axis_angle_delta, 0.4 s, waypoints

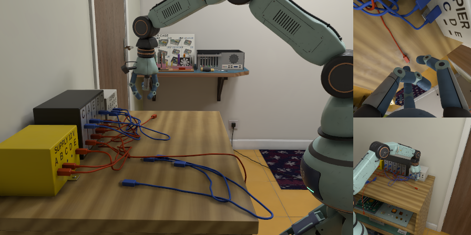R 550 -277 908, 7 -13 -99, 27 -95 14, 27, tips 0 28 103, 17 9 146, -16 -5 141. Base. Camera 405 944 1160, 2 -96 -26, -100 -2 -1

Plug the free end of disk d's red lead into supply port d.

position: -2.2 -0.8 -1.0; rotation: 0.08 0.07 -0.99 29.4; gripper: 2.8; thumb: 0.0 0.0 0.0; index: 0.0 0.0 0.0; middle: 0.0 0.0 0.0
base: 0.0 0.0 0.0
